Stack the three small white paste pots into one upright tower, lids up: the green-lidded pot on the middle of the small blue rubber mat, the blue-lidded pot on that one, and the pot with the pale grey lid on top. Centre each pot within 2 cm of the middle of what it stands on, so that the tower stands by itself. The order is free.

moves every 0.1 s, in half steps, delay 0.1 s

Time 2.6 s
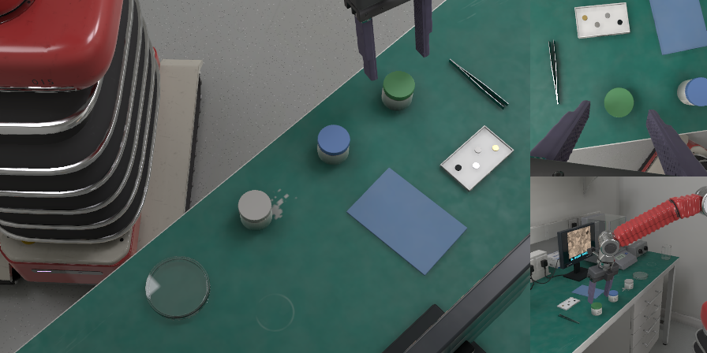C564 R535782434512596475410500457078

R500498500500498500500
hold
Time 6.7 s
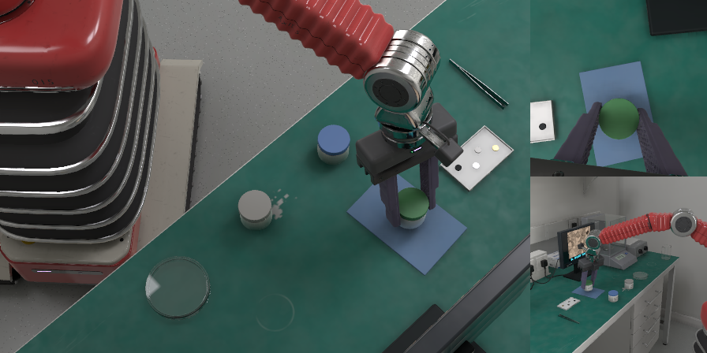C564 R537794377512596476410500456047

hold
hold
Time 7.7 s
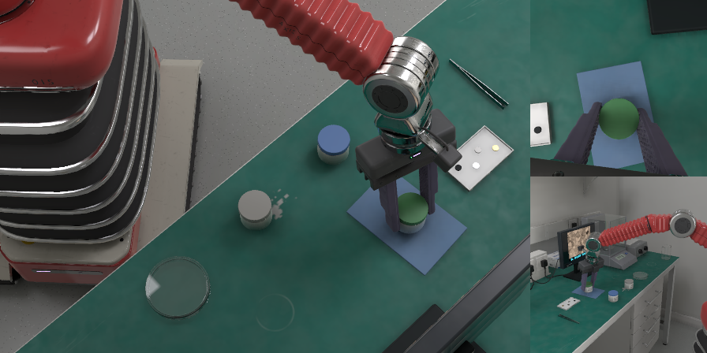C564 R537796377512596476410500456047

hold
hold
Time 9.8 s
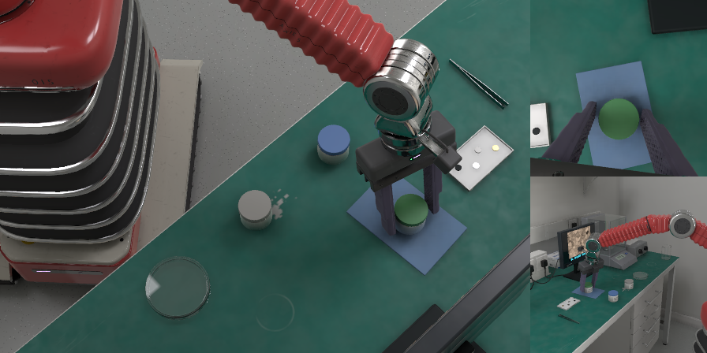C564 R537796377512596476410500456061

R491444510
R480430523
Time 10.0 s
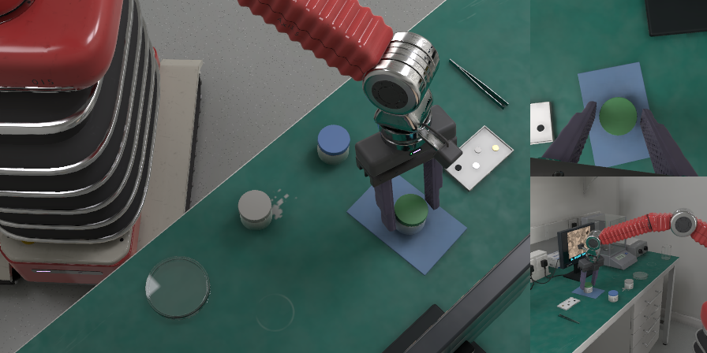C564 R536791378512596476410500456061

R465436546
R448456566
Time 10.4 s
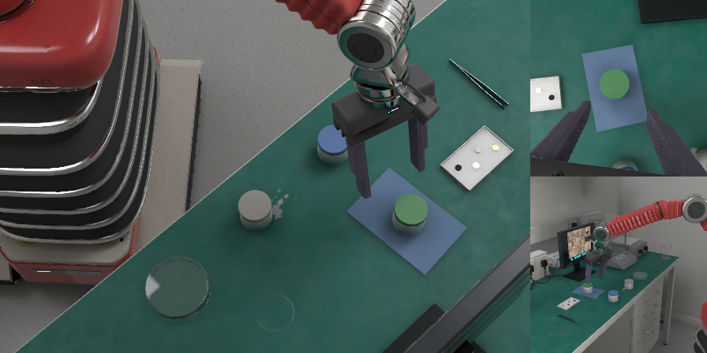C564 R526780390512596475410500456077

R434490578
R437496575
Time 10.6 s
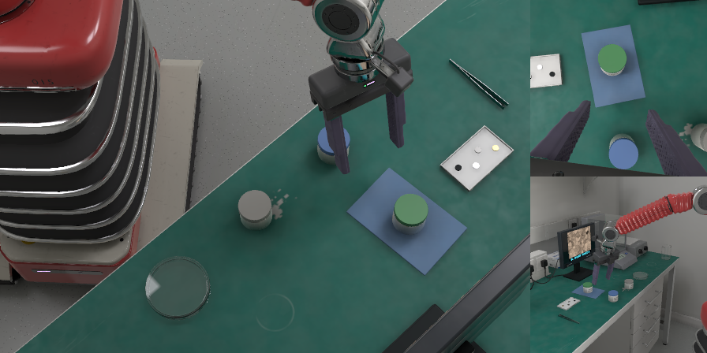C564 R519779399512596475410500456077

R447502565
R456508554
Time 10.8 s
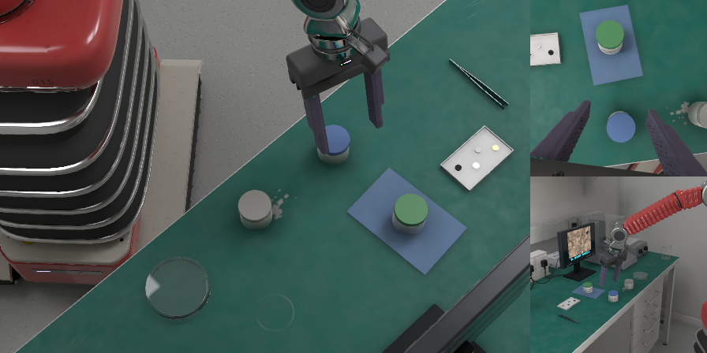C564 R513779406513596475410500456077

R472512535
R486512519
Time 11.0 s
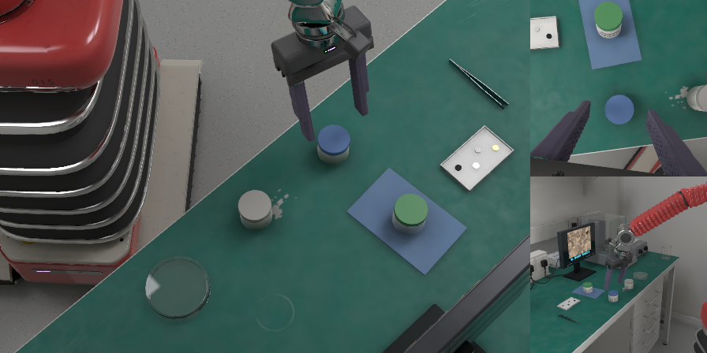C564 R509781410512596475410500456077

R494508506
hold
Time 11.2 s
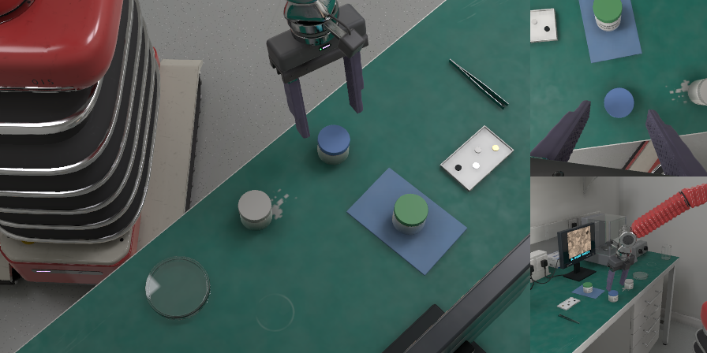C564 R508782411512596475410500456077

R500498500
hold
R500500500
R503510497
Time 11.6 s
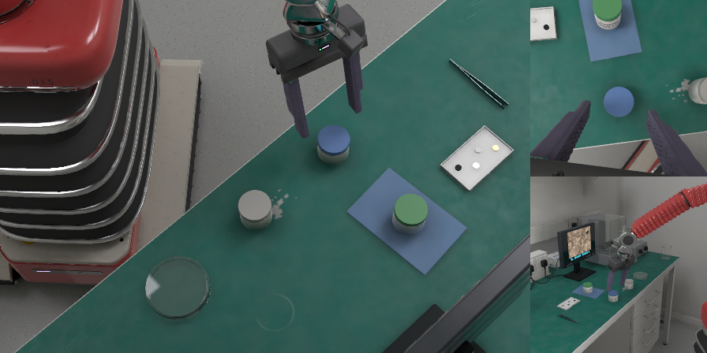C564 R508782411512596476410500456077

R504522493
R505538489
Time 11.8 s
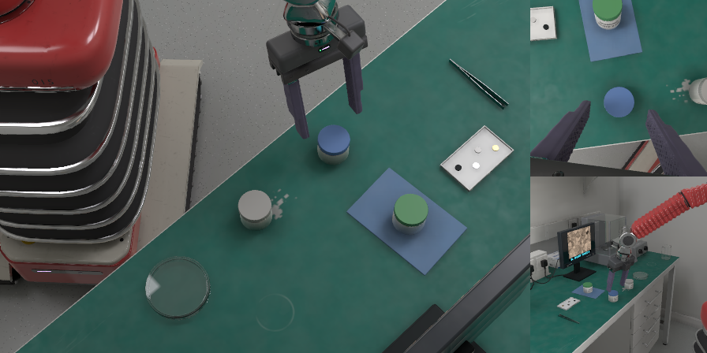C564 R509784411512596476410500456077

R506550487
R506550487
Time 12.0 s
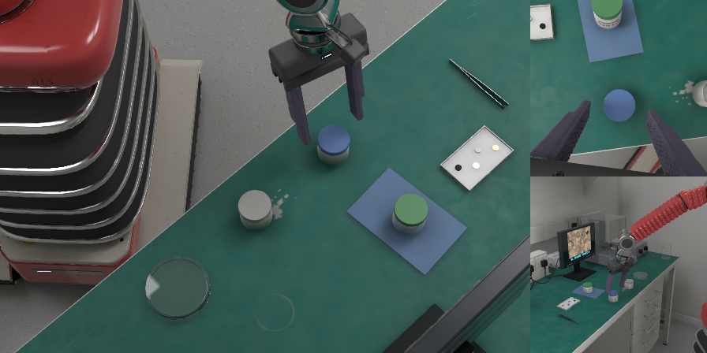C564 R509789409512596476410500456077

R505540489498500499466
R504526493
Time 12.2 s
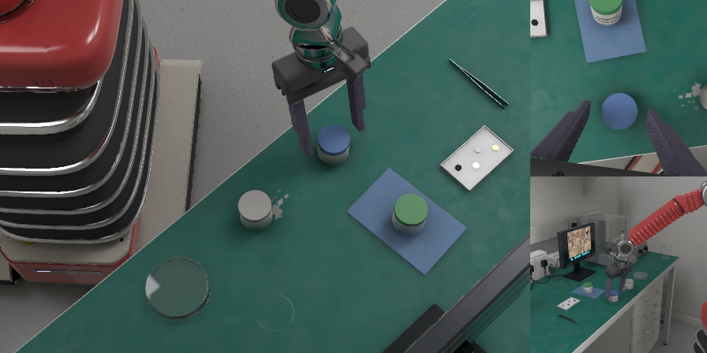C564 R510794408512596475410500456077

R501514496
R501506498
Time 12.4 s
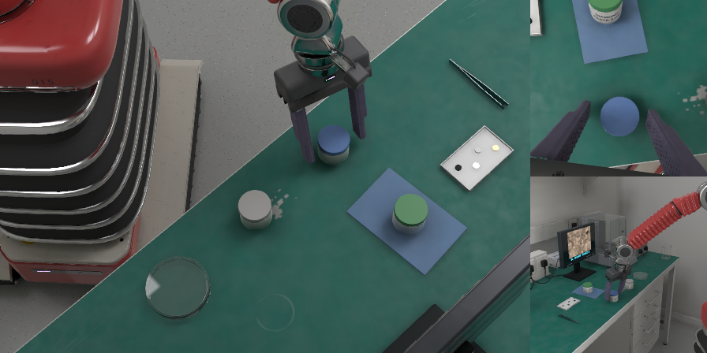C564 R510797407512596475410500456077

hold
hold
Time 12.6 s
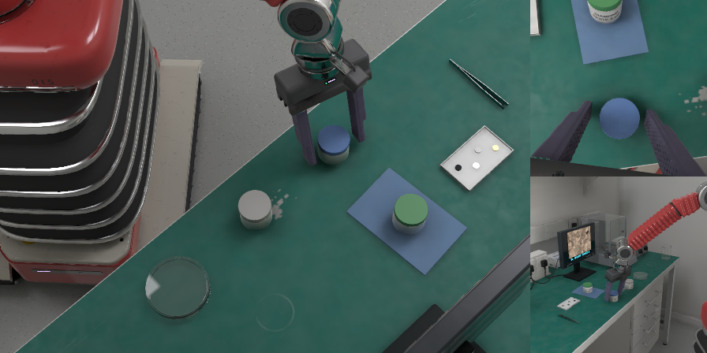C564 R510798407512596475410500456064

hold
hold
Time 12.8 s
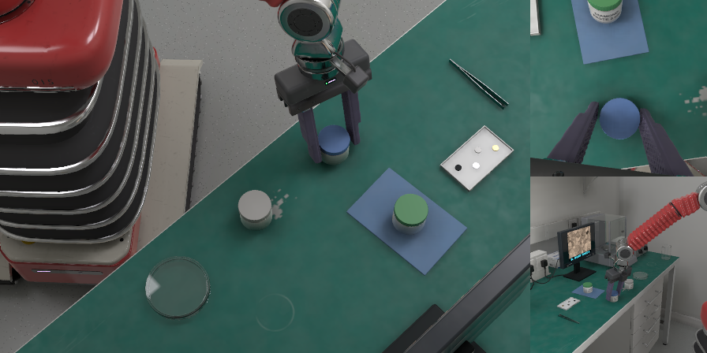C564 R510797407512596475410500456048

hold
R500482500
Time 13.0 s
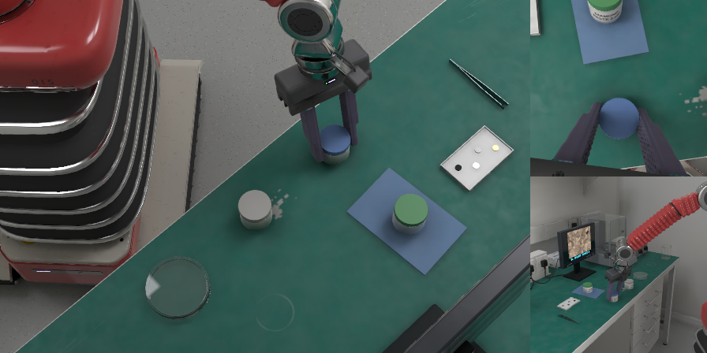C564 R510798407512596475410500456048

R504464495500500500495
R522448475
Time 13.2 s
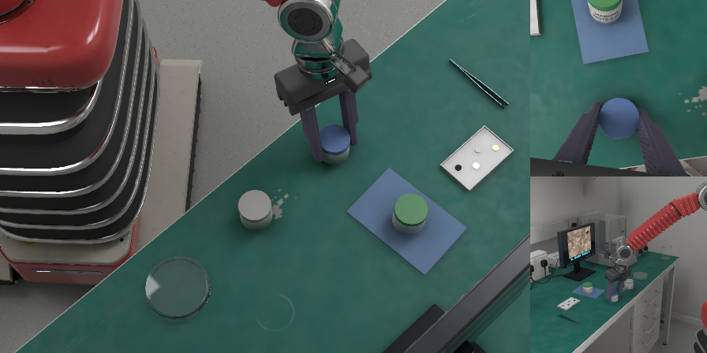C564 R511795407512596475410500456048

R539440453
R553444437
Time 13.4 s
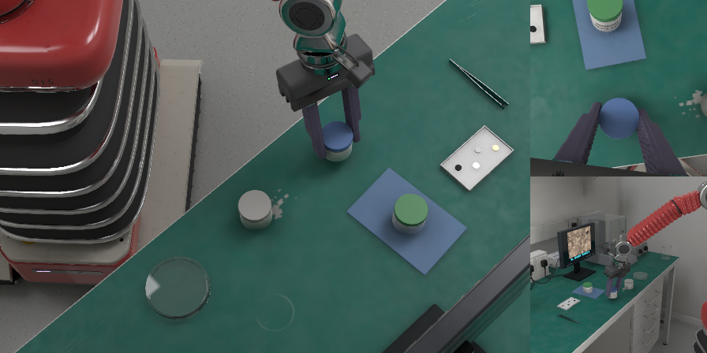C564 R514790403512596475410500456048

R562454427
R566468420
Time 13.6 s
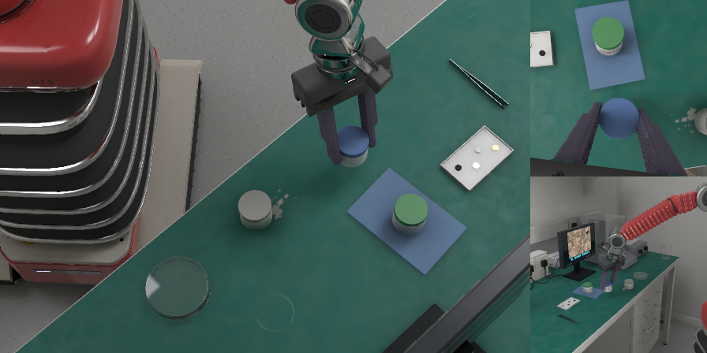C564 R520784396512596475410499456048

R568478422
R559492430
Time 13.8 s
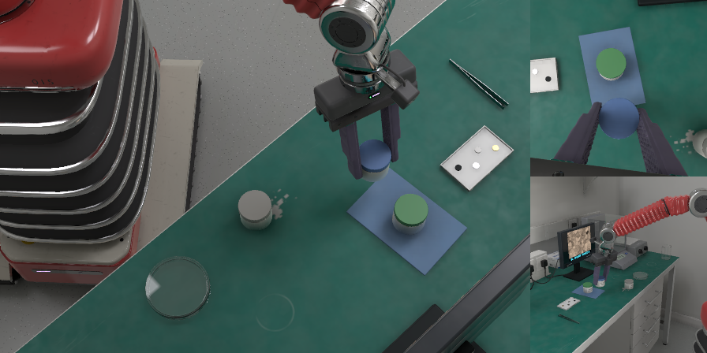C564 R527781388511596476410499456048

R549502444499500498500
R532512464
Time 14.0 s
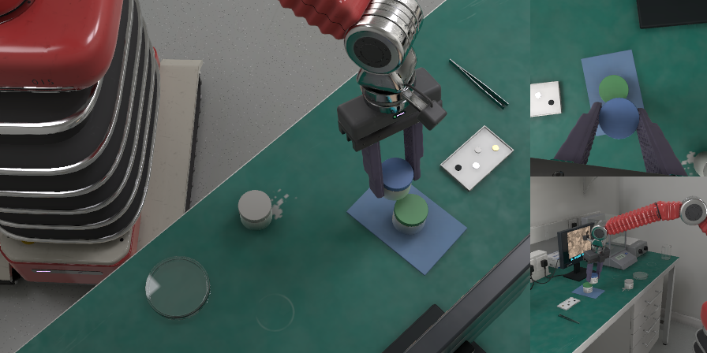C564 R533781381511596476410499456047

R517514480
R509508492
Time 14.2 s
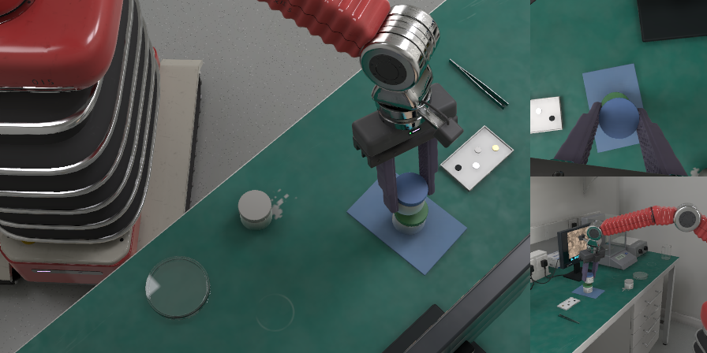C564 R536783377512596476410500456047

hold
hold
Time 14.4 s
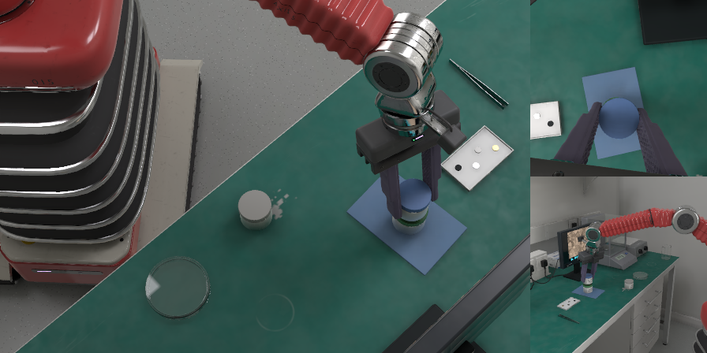C564 R537784377512596475410500456047

hold
hold
R500502500
